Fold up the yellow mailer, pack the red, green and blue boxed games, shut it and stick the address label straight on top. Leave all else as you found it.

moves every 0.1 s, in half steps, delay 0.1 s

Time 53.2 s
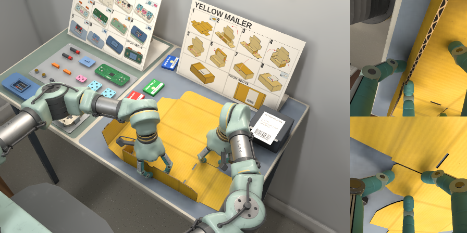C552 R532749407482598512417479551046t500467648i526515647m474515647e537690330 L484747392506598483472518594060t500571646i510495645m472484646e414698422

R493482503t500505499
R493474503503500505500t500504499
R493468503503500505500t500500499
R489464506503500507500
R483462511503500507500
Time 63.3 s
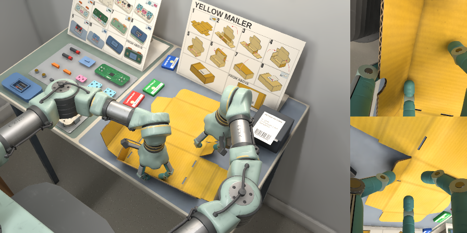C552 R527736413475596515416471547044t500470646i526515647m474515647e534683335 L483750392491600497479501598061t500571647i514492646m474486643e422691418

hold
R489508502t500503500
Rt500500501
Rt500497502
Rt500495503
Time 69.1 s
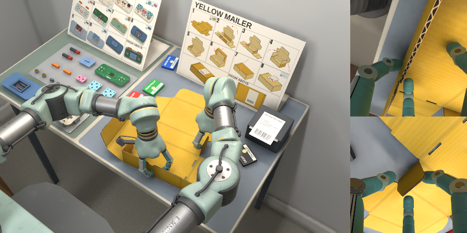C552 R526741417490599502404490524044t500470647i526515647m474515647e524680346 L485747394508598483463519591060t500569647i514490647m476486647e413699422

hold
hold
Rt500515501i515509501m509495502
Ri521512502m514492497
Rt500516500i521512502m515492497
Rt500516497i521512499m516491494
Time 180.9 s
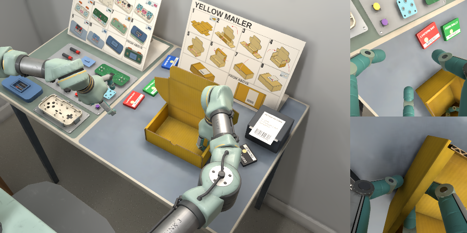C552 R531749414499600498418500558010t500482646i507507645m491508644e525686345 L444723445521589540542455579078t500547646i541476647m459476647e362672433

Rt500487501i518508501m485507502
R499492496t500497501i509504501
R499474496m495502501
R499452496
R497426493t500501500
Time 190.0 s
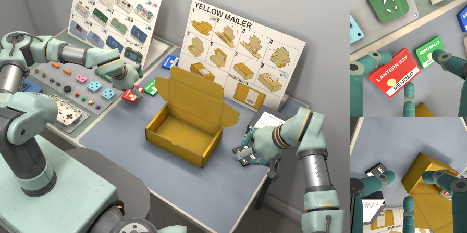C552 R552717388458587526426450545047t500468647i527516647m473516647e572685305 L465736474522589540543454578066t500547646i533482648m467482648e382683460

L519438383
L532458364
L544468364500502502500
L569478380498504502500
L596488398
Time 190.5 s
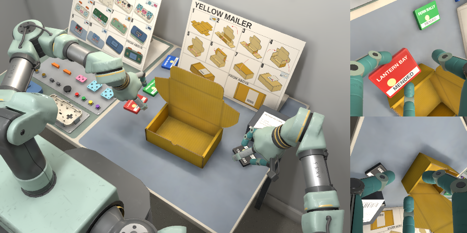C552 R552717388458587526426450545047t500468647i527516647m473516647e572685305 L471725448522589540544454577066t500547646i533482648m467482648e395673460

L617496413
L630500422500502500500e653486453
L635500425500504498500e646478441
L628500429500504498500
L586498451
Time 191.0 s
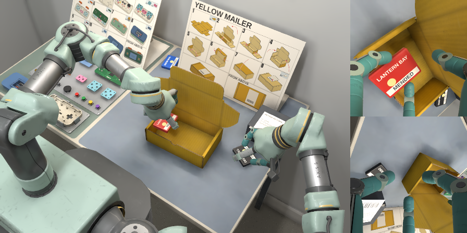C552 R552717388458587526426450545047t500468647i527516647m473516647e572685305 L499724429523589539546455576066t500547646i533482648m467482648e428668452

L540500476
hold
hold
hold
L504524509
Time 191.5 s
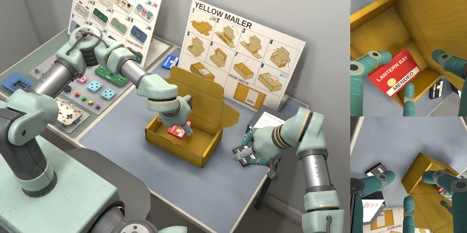C552 R552717388458587526426450545047t500468647i527516647m473516647e572685305 L507725425523589539546455576066t500547646i533482648m467482648e439667446

L512550519e503534503
L510574519e506538501
L505576513e506536499
L499574504e504534501
L496566499e509530496
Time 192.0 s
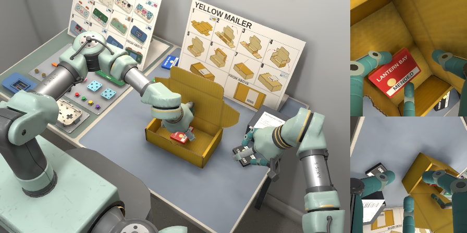C552 R552717388458587526426450545047t500468647i527516647m473516647e572685305 L509738428523589539546455576066t500547646i533482648m467482648e440673447

L496548499e504522499
L497536497
L498516500
hold
hold
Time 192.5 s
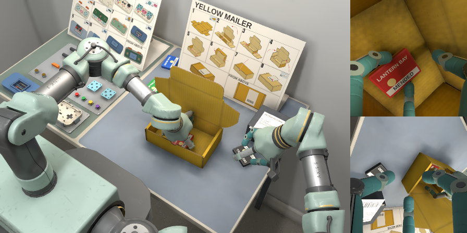C552 R552717388458587526426450545047t500468647i527516647m473516647e572685305 L509747428524589539546455576066t500547646i533482648m467482648e441678446

hold
Li498500500m502500500
Li500499500m501500500
Lt500502500i501499500m499499500
L498494500t500503500i503498500m498498500
L497468497t500505500i504498500m496497500
L493434494t500504500i507495499m493495499
L485402493t500501500i507495499m493495499
L470394496t500497500i504496499m496497499
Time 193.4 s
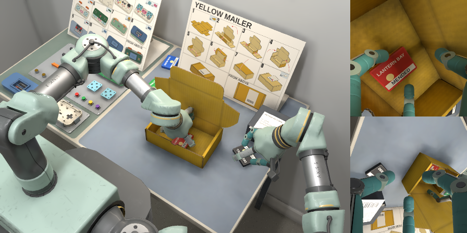C552 R552717388458587526426450545047t500468647i527516647m473516647e572685305 L509741427524589539546455576078t500552646i539479648m461479648e441675446

L437414515500502500500t500496500
L404442538
L375468559500502500500t500498500
L364478569500502500500
L364484573
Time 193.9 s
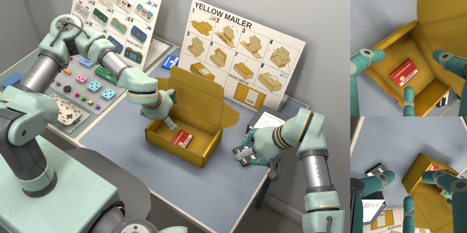C552 R552717388458587526426450545047t500468647i527516647m473516647e572685305 L491726434525589539547454575080t500548646i542476647m458477647e425663453

L374486579500504502500
L397492596
L421496618500504500500
L444502635
L463504641500502500500
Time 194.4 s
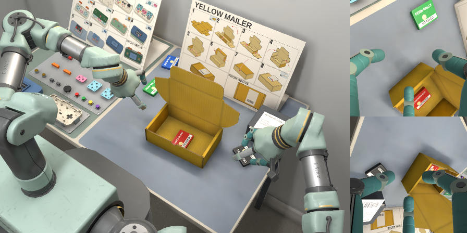C552 R552717388458587526426450545047t500468647i527516647m473516647e572685305 L468724455526589538549455574080t500548646i542476647m458477647e391664459

L497508635
L535512622502502500500
L577516607502504500500
L599518591e601516506
L578512558
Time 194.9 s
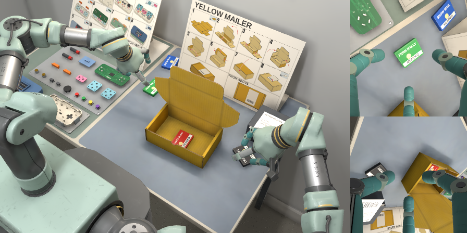C552 R552717388458587526426450545047t500468647i527516647m473516647e572685305 L473727484526589537551455573080t500548646i542476647m458477647e385669460

L540504525
hold
hold
hold
L504530501500502498500
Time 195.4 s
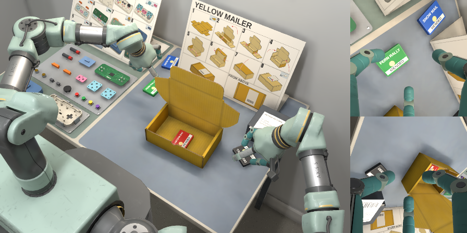C552 R552717388458587526426450545047t500468647i527516647m473516647e572685305 L480728489526589537551455573080t500548646i542476647m458477647e395670460

L509562504500504500500
L509586504500506500500
L509582506
L505568505
L503548505
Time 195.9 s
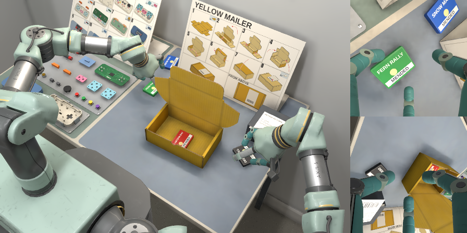C552 R552717388458587526426450545047t500468647i527516647m473516647e572685305 L483743490527589536553455572080t500548646i542476647m458477647e397678461

L500526502
hold
hold
hold
Li499501500m507503500
Li494504500
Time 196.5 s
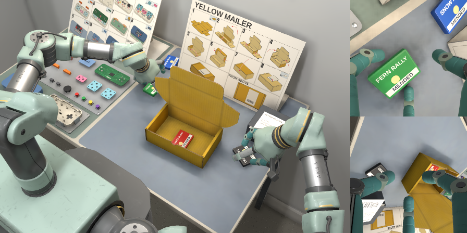C552 R552717388458587526426450545047t500468647i527516647m473516647e572685305 L483748491527589536553455571079t500548646i541476647m459477647e398682461

Lm506503500
Lm506503500
L498498498m506503500
Lm506503500
Li499500500m505503500
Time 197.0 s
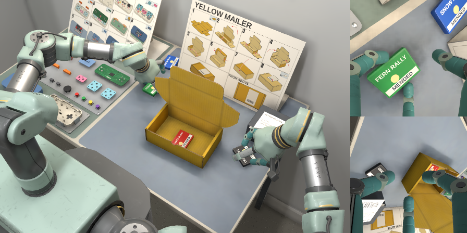C552 R552717388458587526426450545047t500468647i527516647m473516647e572685305 L483748491527589536553455571068t500548646i536480647m468481647e398682461

Li498501500m505504500
L498498500m506504499
Lm505502499
Li497500500m504500500
Lm503499500
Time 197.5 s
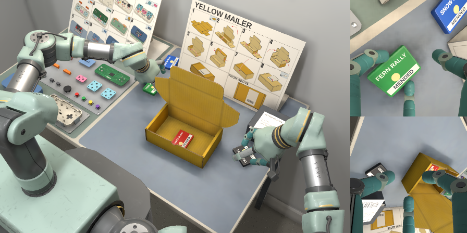C552 R552717388458587526426450545047t500468647i527516647m473516647e572685305 L483748491527589536553455571066t500548646i537480647m470485647e398682461

Li496501500
L498492500
L497466497
L495434497
L484406488
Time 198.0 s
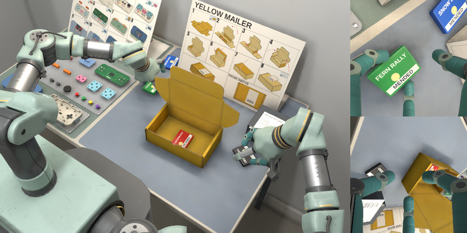C552 R552717388458587526426450545047t500468647i527516647m473516647e572685305 L483745491527589537553455571066t500548646i537480647m470484648e398681461

L467400474
L435416451500498500500
L409438431
L407460410500496500500
L425470394498496500500
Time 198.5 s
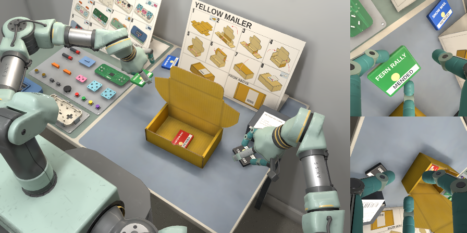C552 R552717388458587526426450545047t500468647i527516647m473516647e572685305 L472727482527589537552454572066t500548646i537480647m470484648e387670460

L465480376498496502500e497474495
L501486363498496502500e543470499
L533492358500496502500
L552496362500496500500
L579496380500496500500
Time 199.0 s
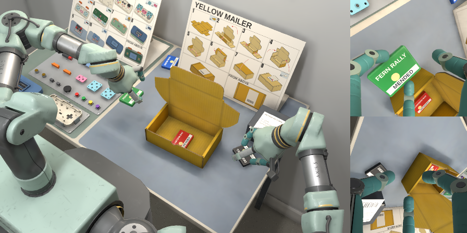C552 R552717388458587526426450545047t500468647i527516647m473516647e572685305 L468724454526589538550454573066t500548646i537480647m470484648e386664459

L602498397498496500500
L621500414498496500500
L630502422498496500500
L633502424500496500500
L624502429500496500500
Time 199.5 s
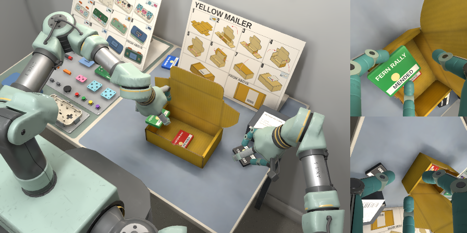C552 R552717388458587526426450545047t500468647i527516647m473516647e572685305 L493724432524589538548455575066t500548646i537480647m470484648e420662454

L584500451
L540498476
hold
hold
hold
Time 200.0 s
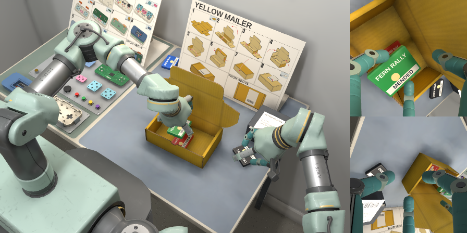C552 R552717388458587526426450545047t500468647i527516647m473516647e572685305 L507725424523589539547455576066t500548646i537480647m470484648e439662445

hold
hold
L504530511
L510562521
L507588522
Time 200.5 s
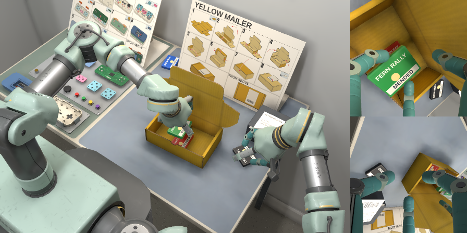C552 R552717388458587526426450545047t500468647i527516647m473516647e572685305 L508727425524589539547455576066t500548646i537480647m470484648e439663446

L503588513
L500570502
L498548498
L497522497
L496508499
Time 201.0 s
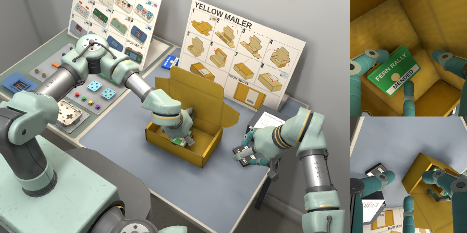C552 R552717388458587526426450545047t500468647i527516647m473516647e572685305 L509744428524589539547455576066t500548646i537480647m470484648e440675446

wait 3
Li497500500m502500500
Li499500500m501500500
Lt500501500i501500500m499500500
L498494500t500503500i502499500m498499500
L497470497t500504500i503498500m497498500
L493442494t500505500i504497500m496497500
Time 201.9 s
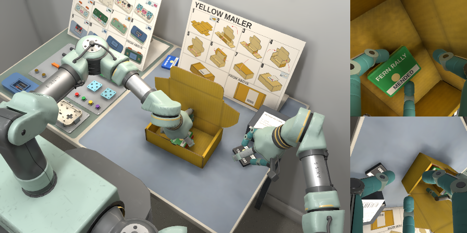C552 R552717388458587526426450545047t500468647i527516647m473516647e572685305 L509744428524589538547455576069t500549646i538481647m468483648e440676447

L483416492t500501500i504497500m494495499
L468408497498498502500t500498500i502497500m491494499
L437424515495496503500t500495500m493495499
L408448539491496504500i500499499
L383472557489494506500
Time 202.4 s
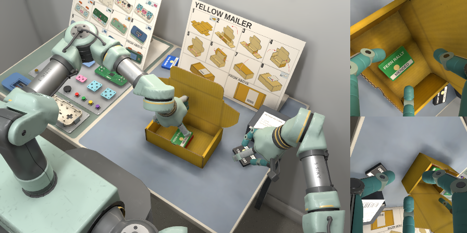C552 R552717388458587526426450545047t500468647i527516647m473516647e572685305 L502728428522590537546456577080t500549646i541477647m459477647e436665448

L373480565486494507500
L375484565486494507500
L382486571488494508500
L408490584488494508500m501500500
L435494603488494508500
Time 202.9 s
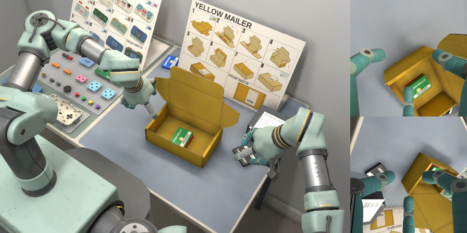C552 R552717388458587526426450545047t500468647i527516647m473516647e572685305 L476724443517594529545467583080t500547647i542477646m458476647e407663458

L467498624486494507500
L485500636486494507500
L498502643488494508500
L502502642489494506500
L513512630489494506500
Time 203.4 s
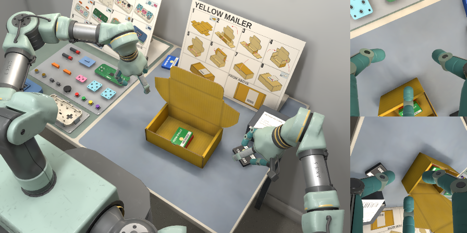C552 R552717388458587526426450545047t500468647i527516647m473516647e572685305 L470724471510598519542478588079t500547646i542477646m459476647e393665460

L528524615489494506500
L555546588490496506500
L574560565490496506500
L562550534
L534526513498498502500
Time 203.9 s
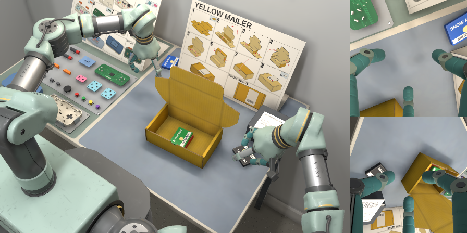C552 R552717388458587526426450545047t500468647i527516647m473516647e572685305 L480733493504599510540489591079t500547646i542477646m459476647e410670458

hold
hold
hold
Lt500509500i493503500m507504499
Li496501502m503502502
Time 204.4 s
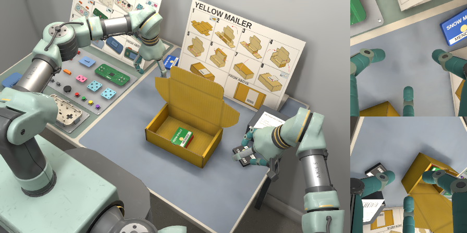C552 R552717388458587526426450545047t500468647i527516647m473516647e572685305 L482735494504599509539490591079t500548647i541477646m459476647e416672457

Lt500504501i496501502m503502502
Lt500501501i497502501m503502501
Li497502501m503502501
Lt500502501i497502501m503502501
Lt500502501i497502501m503502501
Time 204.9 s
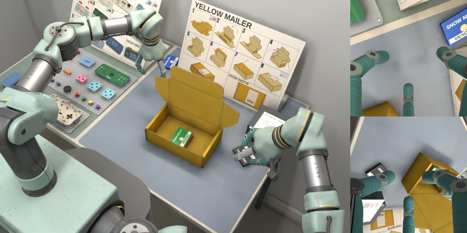C552 R552717388458587526426450545047t500468647i527516647m473516647e572685305 L483735494504599509539490591075t500555648i535479648m465479649e416672457

Lt500503501i497502501m504502501
Lt500503501i496502501m504503501
Lt500504501i496503501m505503501
Lt500504500i495503500m506503500
Lt500505500i494503500m506504499
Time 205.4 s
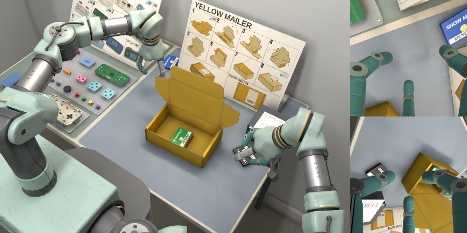C552 R552717388458587526426450545047t500468647i527516647m473516647e572685305 L483735494504599509539490591071t500560649i531482650m470483650e416672457

Lt500505500i494503500m507504499
L498502502i494503499m506504499
L507524514t500504500i494504499m506503499
L518546529498500502500t500504500i494504499m506503499
L525562536i494503499m506503499
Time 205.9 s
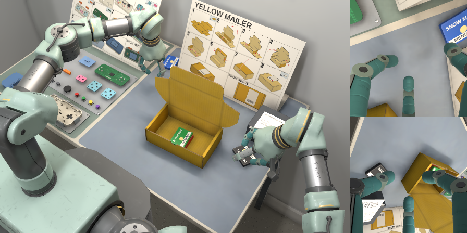C552 R552717388458587526426450545047t500468647i527516647m473516647e572685305 L483738495504599509539490591062t500567649i522487649m479488649e417673457

L523560534t500504500i494503499m506503499
L514552521t500504500i494503499m506503499
L506540511t500504500i494504499m506504499
L497524503t500504499i494504498m506504498
L495510497t500505499i494504498m506504498
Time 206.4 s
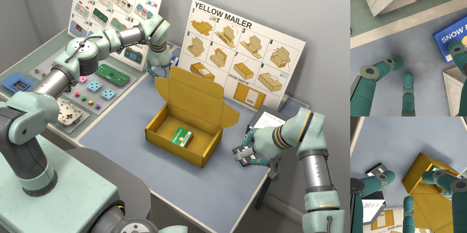C552 R552717388458587526426450545047t500468647i527516647m473516647e572685305 L488750502503600508539491592053t500573649i514492648m488493648e431683452

L486506487t500505499i494504498m506504498
L480504477i494503498m506503498
L469502465t500503500i495503498
L461500453t500501500i496502498
L455500443t500500501
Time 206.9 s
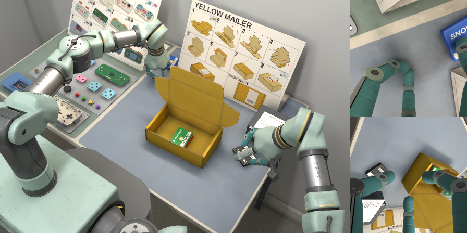C552 R552717388458587526426450545047t500468647i527516647m473516647e572685305 L485751498504599509539490591050t500583646i507497646m494497645e425683455

L454500439t500501500
L454500439t500501500
L455498441t500504499
L462498449t500506498
L468498460t500507497
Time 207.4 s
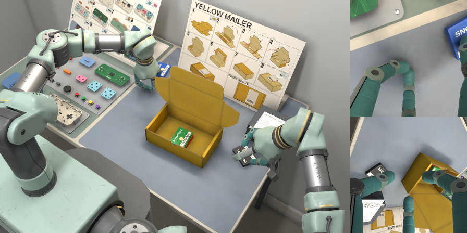C552 R552717388458587526426450545047t500468647i527516647m473516647e572685305 L476751485504599509539490591053t500589645i507497645m494497645e408681459

L481498475t500502499
hold
L497498495498500500500
hold
hold
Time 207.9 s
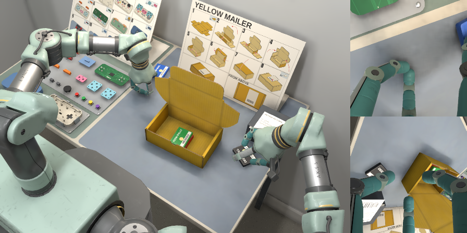C552 R552717388458587526426450545047t500468647i527516647m473516647e572685305 L473751481504600508539491592055t500592643i507497645m494497645e403680460

L500474502502500500500t500489504i512492502m487492502
L502450511504498499500t500467506i533480502m467480502
L512436529513496495500t500461503i533480501m467480501
L522442548523494491500
L529450564531494488500t500485497
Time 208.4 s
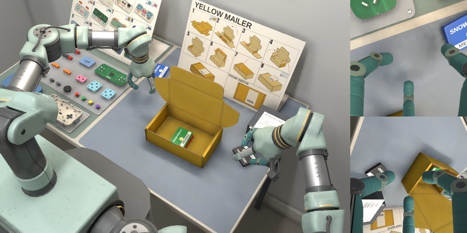C552 R552717388458587526426450545047t500468647i527516647m473516647e572685305 L474743484505599513537486592075t500557649i535480648m466480648e403677460

L532454570536492487500
L531454574536492487500
L531454574536492487500
L531454572536494487500
L530456568534494487500
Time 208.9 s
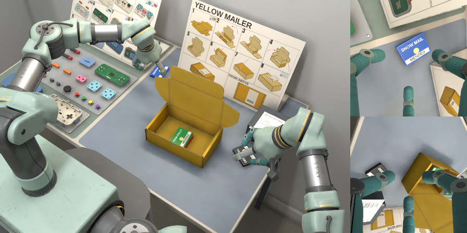C552 R552717388458587526426450545047t500468647i527516647m473516647e572685305 L482733501512592538530460587079t500547647i541476647m459476647e406673459

L520468547524496491500
hold
hold
hold
hold
hold
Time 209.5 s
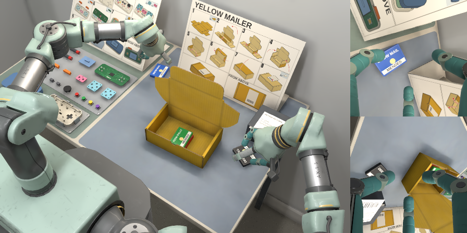C552 R552717388458587526426450545047t500468647i527516647m473516647e572685305 L486728509516585550526447581079t500547647i541476647m459476647e409672459

hold
L496500499
hold
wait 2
L499528504
L500560510
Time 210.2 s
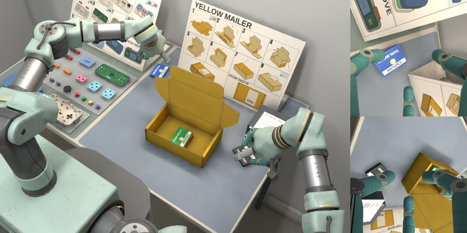C552 R552717388458587526426450545047t500468647i527516647m473516647e572685305 L486729510516585550526447581079t500547647i541476647m459476647e409672459

L503582515500502500500
L502578517
L501564513500502498500
L501548506
L500528502
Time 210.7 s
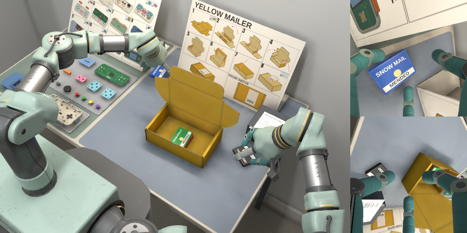C552 R552717388458587526426450545047t500468647i527516647m473516647e572685305 L487745513516585550526447581079t500547647i541476647m459476647e411682459

hold
hold
hold
Li499500500m506503500
L496498499i495503501
hold
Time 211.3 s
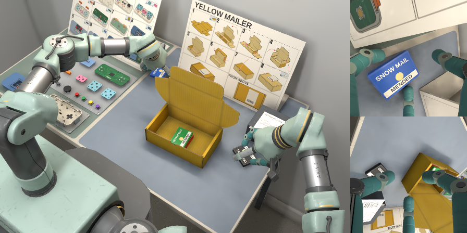C552 R552717388458587526426450545047t500468647i527516647m473516647e572685305 L487748513517585550526447581078t500547647i541476646m460477647e412685458

hold
Li497501500m501501500
Li498501500
hold
hold
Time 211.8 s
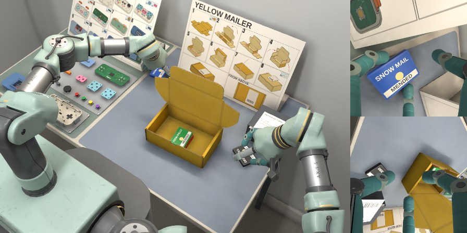C552 R552717388458587526426450545047t500468647i527516647m473516647e572685305 L487748513517585550526447581070t500547647i535480647m465480647e412685458

hold
hold
hold
L498494500
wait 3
Li494504500m506503500
Lm505503500
Li494503500m505503501
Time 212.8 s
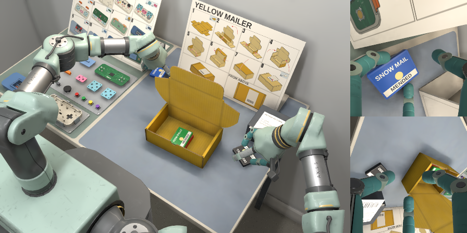C552 R552717388458587526426450545047t500468647i527516647m473516647e572685305 L487747513517585550526447581067t500547647i534481647m466481647e412685458

Li492503499m506503500
Li493502499
Lm507501499
hold
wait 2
L497466497
